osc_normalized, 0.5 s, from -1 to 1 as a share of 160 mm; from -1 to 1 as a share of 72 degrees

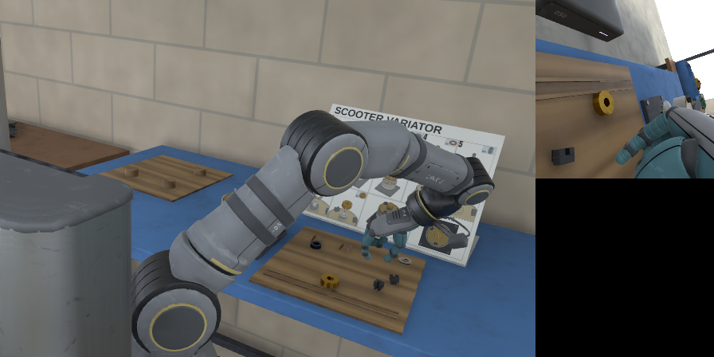R 452 -173 60, 31 13 -94, -37 93 1, 14, tips 13 21 105, 13 58 105, 5 37 62. Base. Camera -340 -296 456, 86 40 -32, 45 -89 9

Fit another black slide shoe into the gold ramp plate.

[0.007, -0.110, -0.025, 0.003, -0.011, 0.019, 0.65, 0.000, 0.000, 0.000, 0.000, 0.000, 0.000, 0.000, 0.000, 0.000, 0.000, 0.000, 0.000]
